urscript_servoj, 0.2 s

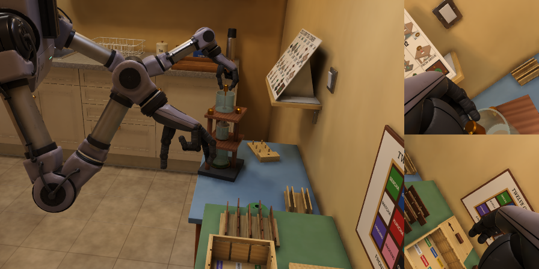R joints 12 16 139 -2 -109 -1, 430 -367 415, 7 -30 -95, 100 -4 8, 90, tips 15 -5 124, 25 99 125, 5 99 125, -11 40 66, -27 38 59. L joints 54 6 66 16 -85 -16, 714 296 396, -1 0 -100, -96 28 1, 20, tips 15 -29 125, 22 -64 126, 5 -64 125, -11 -40 66, -27 -38 60. Torso joints 630. Base. Camera 300 -1056 792, 21 89 -40, 98 -21 5
servoj([0.2029, 0.2728, 2.4182, -0.0326, -1.8995, -0.0218]) # right
rq_move(17) # right
set_thumb([0.015, -0.005, 0.124]) # right
set_index([0.025, 0.099, 0.125]) # right
set_middle([0.005, 0.099, 0.125]) # right
set_ring([-0.011, 0.040, 0.066]) # right
set_little([-0.027, 0.038, 0.059]) # right
servoj([0.9378, 0.1100, 1.1539, 0.2735, -1.4816, -0.2859]) # left
rq_move(202) # left
set_thumb([0.015, -0.029, 0.125]) # left
set_index([0.022, -0.064, 0.126]) # left
set_middle([0.005, -0.064, 0.125]) # left
set_ring([-0.011, -0.040, 0.066]) # left
set_little([-0.027, -0.038, 0.060]) # left
set_torso([0.630])
set_base([0.000, 0.000, 0.0000])

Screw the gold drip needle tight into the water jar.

servoj([0.2022, 0.2737, 2.4182, -0.0317, -1.8980, -0.0208]) # right
set_thumb([0.015, -0.005, 0.125]) # right
servoj([0.9057, 0.0139, 1.1741, -0.0938, -1.4470, 0.1560]) # left
rq_move(204) # left
set_thumb([0.015, -0.030, 0.125]) # left
set_index([0.022, -0.063, 0.126]) # left
set_ring([-0.011, -0.040, 0.067]) # left
